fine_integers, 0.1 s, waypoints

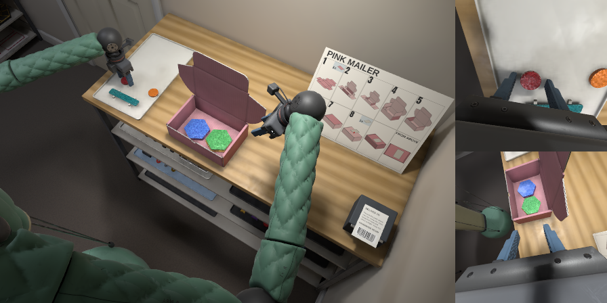R 741 -411 228, -3 57 -82, 100 -2 -6, 50. L 771 236 19, 0 0 -100, -19 -98 0, 58. Base. Camera 216 -646 1095, 40 28 -87, 54 -84 -2
74090,-41056,22820,-18887,-18212,-5400,4964,77113,23643,1892,-31252,2987,79,5843,0,0,0

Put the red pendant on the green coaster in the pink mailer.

74102,-41105,22786,-18886,-18211,-5398,4964,77116,23637,1643,-31301,3065,64,5843,5,-4,-1
